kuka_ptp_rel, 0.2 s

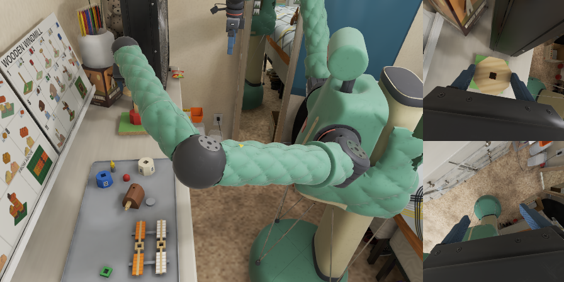R joints -12 132 47 124 -41 87 -125, 493 -228 1238, 0 0 -100, 0 -100 0, 110. L joints 116 38 -98 94 120 -68 -19, 824 56 1151, 15 -47 -87, -96 -28 -1, 77. Torso joints 525. Base. Camera 404 1045 1714, 9 -79 -61, -99 -15 5

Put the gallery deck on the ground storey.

L: PTP_REL {A1 -0.32, A2 0.05, A3 -0.02, A4 0.24, A5 -0.31, A6 0.28, A7 0.11}
L: GRIP(68.3)
